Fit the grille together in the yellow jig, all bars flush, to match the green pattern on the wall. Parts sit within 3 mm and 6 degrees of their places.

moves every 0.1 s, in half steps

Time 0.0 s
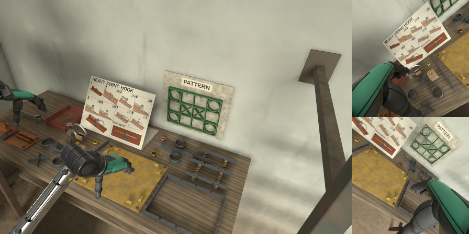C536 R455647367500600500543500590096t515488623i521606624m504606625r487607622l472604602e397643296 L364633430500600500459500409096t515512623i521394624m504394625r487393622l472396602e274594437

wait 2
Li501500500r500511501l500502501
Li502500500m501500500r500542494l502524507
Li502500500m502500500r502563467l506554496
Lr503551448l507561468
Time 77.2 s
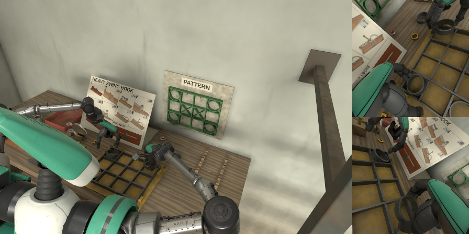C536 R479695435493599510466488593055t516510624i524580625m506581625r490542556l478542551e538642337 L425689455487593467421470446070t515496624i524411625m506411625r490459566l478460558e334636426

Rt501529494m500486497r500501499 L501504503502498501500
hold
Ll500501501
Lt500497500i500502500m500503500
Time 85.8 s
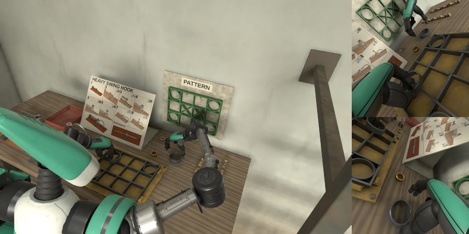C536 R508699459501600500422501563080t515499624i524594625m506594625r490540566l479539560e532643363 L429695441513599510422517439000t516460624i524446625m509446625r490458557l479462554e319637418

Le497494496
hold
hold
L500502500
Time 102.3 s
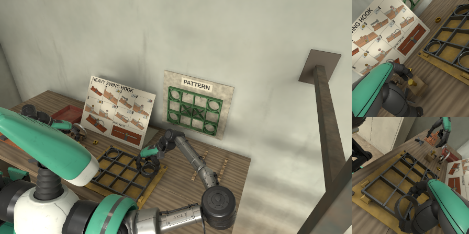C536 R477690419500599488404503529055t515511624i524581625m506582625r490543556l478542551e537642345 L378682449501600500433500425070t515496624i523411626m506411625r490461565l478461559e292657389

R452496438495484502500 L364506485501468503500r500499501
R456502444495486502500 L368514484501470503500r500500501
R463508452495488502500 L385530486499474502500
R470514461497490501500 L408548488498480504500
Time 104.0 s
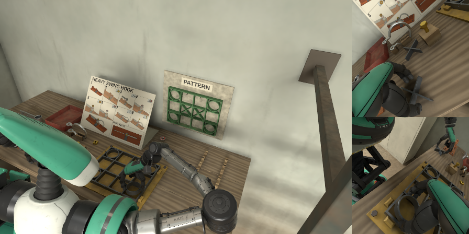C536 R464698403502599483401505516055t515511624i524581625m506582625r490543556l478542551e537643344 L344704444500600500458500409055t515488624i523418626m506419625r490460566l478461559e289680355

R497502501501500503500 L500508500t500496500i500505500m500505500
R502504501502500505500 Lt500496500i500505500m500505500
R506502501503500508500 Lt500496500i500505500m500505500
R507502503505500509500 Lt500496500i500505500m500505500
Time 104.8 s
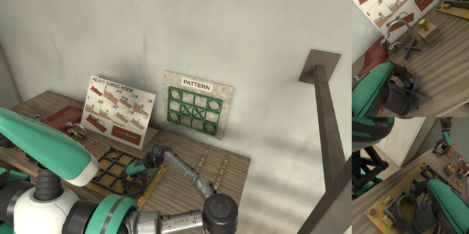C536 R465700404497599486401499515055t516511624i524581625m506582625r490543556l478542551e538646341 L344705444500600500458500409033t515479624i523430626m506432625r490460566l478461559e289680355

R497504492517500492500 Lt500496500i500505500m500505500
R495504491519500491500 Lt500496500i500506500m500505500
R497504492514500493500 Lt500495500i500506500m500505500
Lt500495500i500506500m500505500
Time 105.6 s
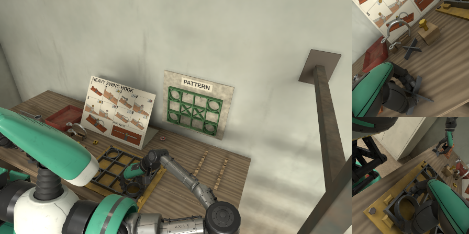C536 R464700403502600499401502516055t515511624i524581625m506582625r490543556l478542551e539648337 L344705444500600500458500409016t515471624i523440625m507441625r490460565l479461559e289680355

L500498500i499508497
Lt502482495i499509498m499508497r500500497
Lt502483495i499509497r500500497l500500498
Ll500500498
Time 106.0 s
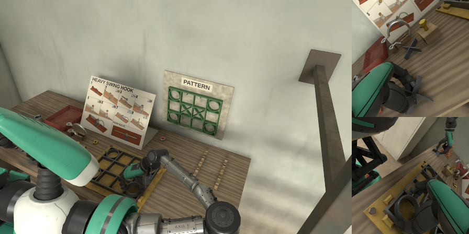C536 R464700403502600499401502516055t515511624i524581625m506582625r490543556l478542551e539648337 L344705444500600500458500409014t515470624i523440625m506441625r490460562l479461556e289680355

Lm499509496r500500497l500499498
hold
Rt501529495m501487498 Lr500499497l500499498
Rt500515498i499492499m500494499 L500484500e499504506
Rt501500500i500499500m500499500 L500456500e497500516
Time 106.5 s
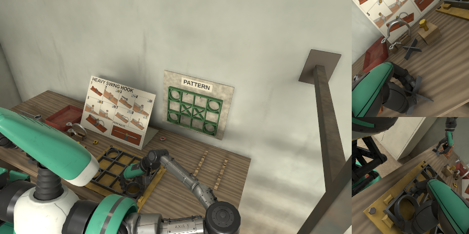C536 R464700403502600499401502516055t515511625i524581625m506582625r490543556l478542551e539648337 L344705444500600500458500409014t515470624i524441625m506441625r491460558l479459553e289680355

R501500498t500499500i500501500m500501500 L510430502502498501500r499499499l500499498e495492535
Rt500499500i500502500m500502500 L526412506t503481494e492474556
R504484500498502499500t500499500i500502500m500502500e501502498 L551416509502500501500t503478492i498510496m500510495e493458576
R511456501500506500500t500498500i500503500m500503500 L577430514504500500500t503476492i498512496m500511495r500499499
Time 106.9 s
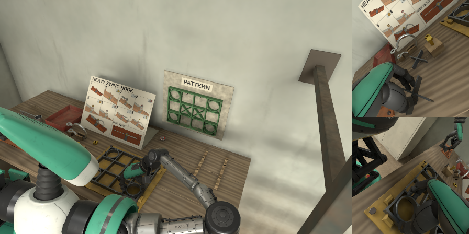C536 R465699403502600498401502516060t515508624i524584625m505584625r490543556l478542551e539648337 L349689445500600501458501409014t515470624i523441625m506441625r490459557l478458551e288676365

R531436506500518500500t500493500i500508500m500508500r500498504l500499503 L597456519504500500500t503475490m499512494
R558430514500534500500t500491500i500509500m501509500 L611476521504498500500t503475491r500498499
R580440518500548500500t500494500r500498507l501498506 L616492521505498498500i498512495
R588452519501554498500r500500504 L621500519507500499500
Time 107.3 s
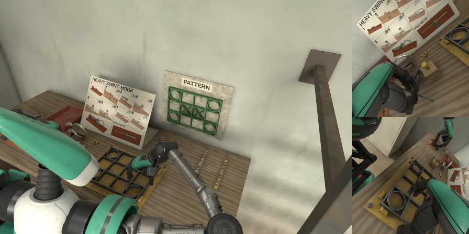C536 R475687405501600498407502536077t515500625i524593625m506593625r490541560l478540555e539652329 L370682450500600504459504409013t515469624i523441625m506441625r490457556l478458551e290661385

R586464518501556498500r500500504l500500503 L622506513507500499500
R582470519501556498500l500500502 L623506507507500499500e561426597
R582474519500556500500r500500502l500500502 L621506497507498499500e570426590
R580474518501556498500r500500502 L619506487507498499500e586428585
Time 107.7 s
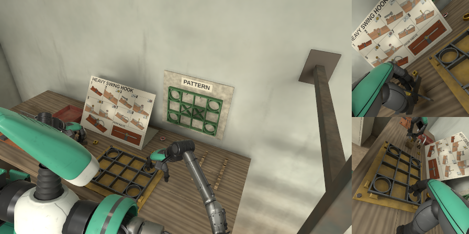C536 R492680409501600498428502569078t515500624i524593625m506594625r490541564l478539559e539660322 L395683452500600509460508409013t515469624i522441625m506441625r490457556l478458551e302646404

R579474520503556499500 L617508476507498499500e593440579
R577474519501556498500r500499501 L615508466e604446571
R582472519501556498500 L613508458505500498500e611450561
R585472518501556498500 L607510451505500498500e614454549
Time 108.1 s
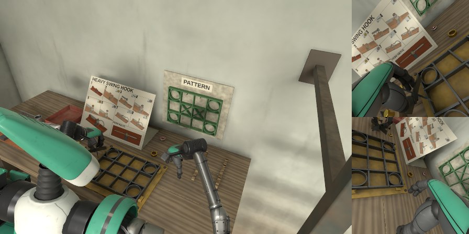C536 R508675413500600498460502592078t515500624i524593625m506594625r490540566l478539559e539663319 L418685446499599512460511409013t515469624i522441625m506441625r490457556l478458551e323634419

R588474519503554499500 L599514449505500498500e612464539
R594480522501552498500 L586520452504500500500e606480532
R585496522501544498500 L568528463e589490522
R561520515501530498500 L544538477503500499500e563502516
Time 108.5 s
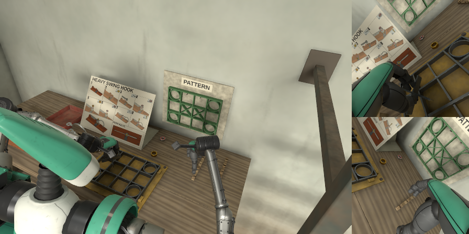C536 R526671417500600499494501600078t515500624i524593625m506594625r490540566l478539559e539662320 L436689437499599515460514409013t515469624i522441625m506442625r490457556l478458551e345629426

R534528507501516498500 L523534489e537506511
R513516501 L507518494
hold
R498502499
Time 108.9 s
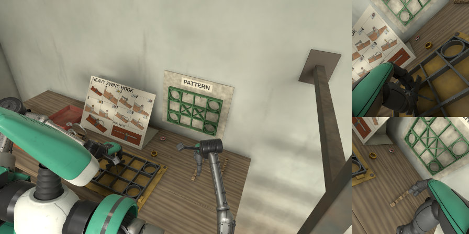C536 R531675418500600500502500600078t515500624i524593625m506594625r490540566l478539559e538664318 L439694435500599516461515409013t515469624i522441625m506442625r490457556l478458551e349629427

hold
hold
hold
L501504498498504499500
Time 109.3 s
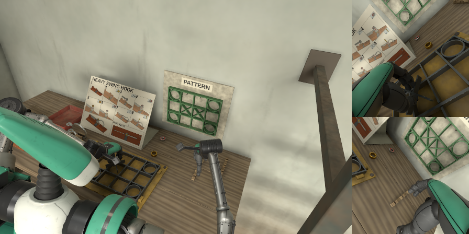C536 R531675418500600500501500600078t515500624i524593625m506594625r490540566l478539559e538664318 L439694435500599516461515409013t515469624i522441625m506442625r490457556l478458551e349629427

L503510499496506498500
L501512498
L500510500498502499500
L504506497
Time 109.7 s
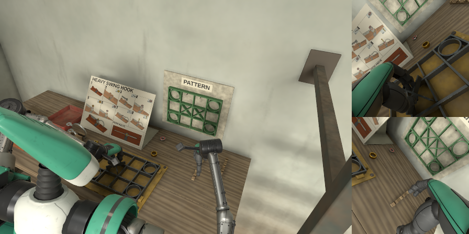C536 R531675418500600500501500600078t515500624i524593625m506594625r490540566l478539559e538664318 L440696435501599514458513410013t515469624i522441625m506442625r490457556l478458551e348631428

L506504496
L503502495499500497500
L497504496498500495500
L494504495497500492500
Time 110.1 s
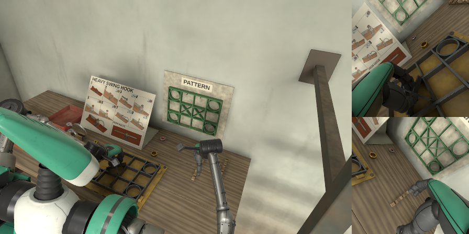C536 R531675418500600500501500600078t515500624i524593625m506594625r490540566l478539559e538664318 L440697434503599513458513410013t515469624i522441625m506441625r490457556l478458551e348632428

L493504497495500491500
L495504497493500497500
L499506502491500500500
L502508505486500507500
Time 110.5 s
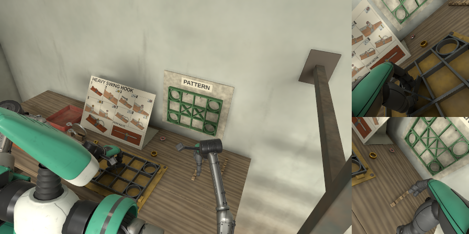C536 R531675418500600500501500600078t515500624i524593625m506594625r490540566l478539559e538664318 L439699434506599509459511410013t515469624i522441625m506441625r490457556l478458551e345634429

L503510508481500507500
L503512508484500506500
L502514505491500505500
hold
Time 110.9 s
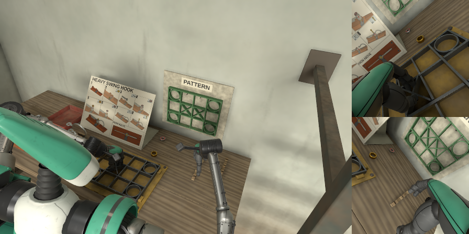C536 R531675418500600500501500600078t515500624i524593625m506594625r490540566l478539559e538664318 L440701435502600499458499409013t515469624i522441625m506442625r490457556l478458551e346636430

L500502500
Lt502475491i499511496
hold
hold
Lt501487496i500506498m500506497
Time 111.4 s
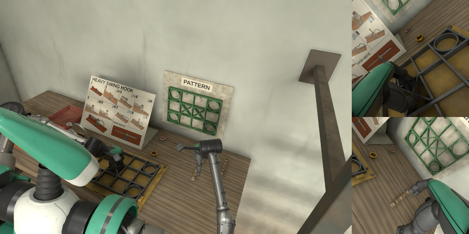C536 R531675418500600500501500600078t515500624i524593625m506594625r490540566l478539559e538664318 L440702435501600499458499409013t515469624i522441625m506442625r490457556l478458551e346636430

L500498500t501500500i500501500m500501500
Lt500501500i500499500m500499500
L500492500t500501500i500498500m500498500e497490496
L500468500500498500500t500501500i500497500m500497500e497482492
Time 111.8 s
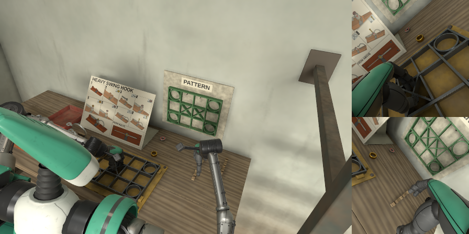C536 R531675418500600500501500600078t515500624i524593625m506594625r490540566l478539559e538664318 L440702435501600499458499409017t515472624i522440625m506441625r490457556l478458551e346635429

L494442504500494500500t500502500i500497500m500497500e491474487
L474426514500482500500t500502500i500496500m500495500r500501501l500500501e475472482
L450424527500468500500t500501500m500495500r500502504l500501504e463470476
L424442539500458500500i501497500r500501503l500501503e449484476
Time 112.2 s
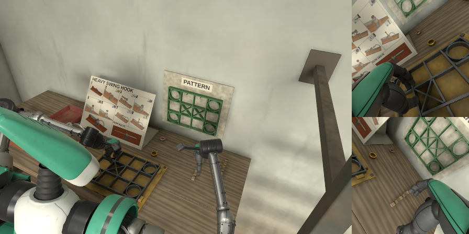C536 R531675418500600500501500600078t515500624i524593625m506594625r490540566l478539559e538664318 L435688438502600499469500405024t515474624i523435625m506435625r490458557l478459552e342630426

L408464550499452502500r500502506l501502505e445494476
L402482553499448502500r500500504l500501503e444500478
L406492551501446503500r500500504l500500503e456502481
L409496548501448503500r500500502l500500502
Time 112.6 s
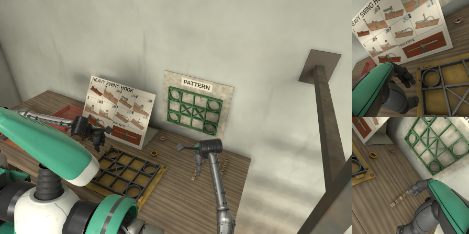C536 R531675418500600500501500600078t515500624i524593625m506594625r490540566l478539559e538664319 L416683448502600499503499400025t515474624i524434625m506433625r490459563l478460557e331630421

L412500547501448503500r500500502
L413500550501448503500l501500501
L413500550501446503500r500500502l501500501e473506487
L411500549501446503500r500501501e476504486
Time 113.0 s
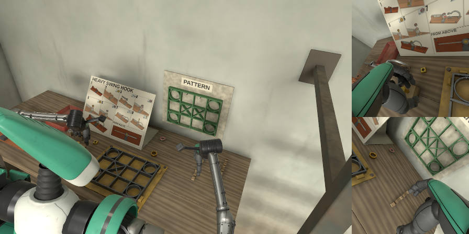C536 R531675418500600500501500600078t515500624i524593625m506594625r490540566l478539559e538664318 L399683457502600500538499408025t515474624i524433625m506433625r490459565l479460559e324632419

L408500550501448503500r500501501
L403506552500448504500l500501501
L403514552499450502500
L413532545499454502500
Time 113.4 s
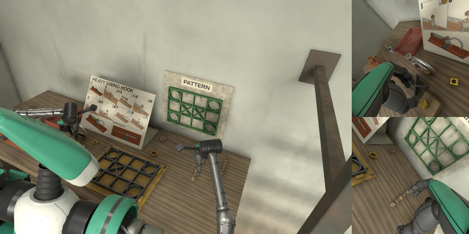C536 R531675418500600500501500600078t515500624i524593625m506594625r490540566l478539559e538664318 L380684467501600499568499427025t515473624i524433625m506433625r490460566l479461560e318635416

L429548538501462503500e487518499
L459558523501474503500
L482554509502484501500
L497536501
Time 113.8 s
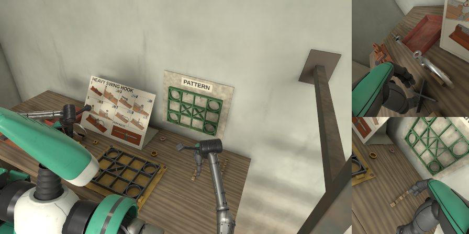C536 R531675418500600500501500600078t515500624i524593625m506594625r490540566l478539559e538664318 L370695472501600500582499442025t515473624i524433625m506433625r490460566l479461560e316639417

L500514500
hold
hold
L498512499
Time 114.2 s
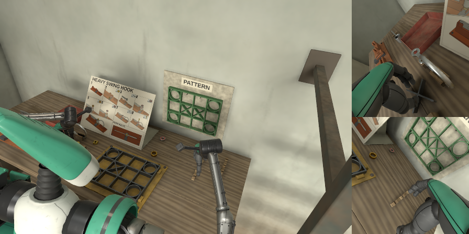C536 R531675418500600500501500600078t515500624i524593625m506594625r490540566l478539559e538664318 L370697472500600500582500443025t515473624i524433625m506433625r490460566l479461560e316640417

L496528498
L497536496
L499534497
L500526500
